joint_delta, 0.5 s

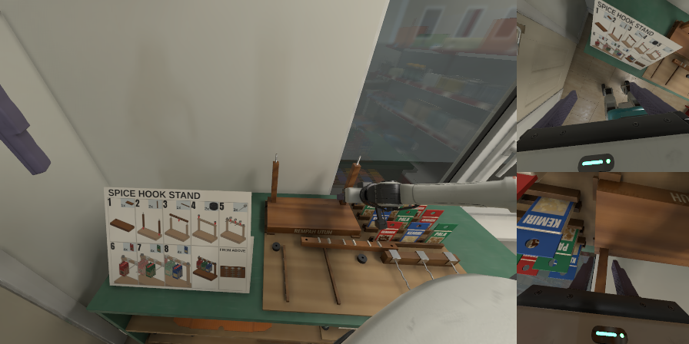R joints 65 96 -100 106 -156 35 -92, 434 -618 870, 59 -38 -71, 54 84 0, 44. L joints 149 25 -118 82 140 -101 48, 414 151 1279, 0 0 -100, 0 -100 0, 128. Torso joints 401. Base. Head -30 36. Camera 146 -44 1385, 70 -41 -59, -50 -87 0

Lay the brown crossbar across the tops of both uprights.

R495536498578484544546496 L500499500500500500500500 B500500500 E501500
